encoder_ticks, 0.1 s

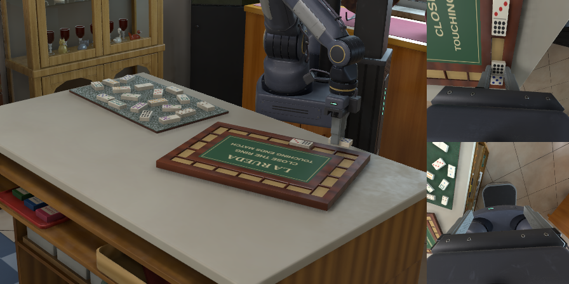R joints -52 16 -2 90 -12 89 52, 308 3 316, 0 0 -100, 0 -100 0, 110. L joints 90 22 -50 102 39 55 -165, -175 528 61, 0 -1 -100, -14 -99 0, 27. Torso joints 481. Base. Camera -447 2178 713, 32 -87 -38, -93 -35 3
1453,2228,2026,3077,1911,3065,2641,110,3076,2297,1479,3210,2488,2676,173,27,481,0,0,2048

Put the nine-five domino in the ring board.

1453,2228,2026,3077,1911,3066,2641,110,3119,2327,1493,3181,2514,2685,149,15,481,0,0,2048
